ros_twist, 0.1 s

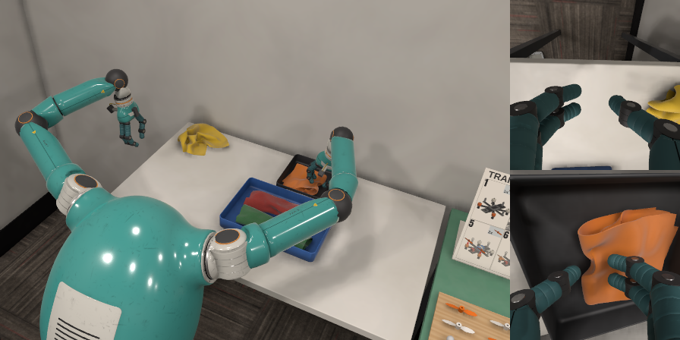R 680 -296 38, 12 23 -97, 1 97 24, 29, tips 0 -24 145, 12 22 147, -12 22 146. L 498 337 121, 6 -18 -98, 100 -2 6, 30, tips 0 24 146, 12 -23 147, -12 -23 147. Base. Camera -632 -590 1163, 71 29 -64, 42 -91 5

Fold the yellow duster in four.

right_twist: {linear: {x: 0.000, y: -0.007, z: 0.036}, angular: {x: -0.04, y: -0.05, z: 0.00}}
right_gripper: {position: 0.028}
right_thumb: {thumb_x: 0.000, thumb_y: 0.000, thumb_z: 0.000}
right_index: {index_x: 0.000, index_y: 0.000, index_z: 0.000}
right_middle: {middle_x: 0.000, middle_y: 0.000, middle_z: 0.000}
left_twist: {linear: {x: 0.000, y: 0.000, z: 0.000}, angular: {x: 0.00, y: 0.00, z: 0.00}}
left_gripper: {position: 0.030}
left_thumb: {thumb_x: 0.000, thumb_y: 0.000, thumb_z: 0.000}
left_index: {index_x: 0.000, index_y: 0.000, index_z: 0.000}
left_middle: {middle_x: 0.000, middle_y: 0.000, middle_z: 0.000}
cmd_vel: {linear: {x: 0.000, y: 0.000}, angular: {z: 0.00}}
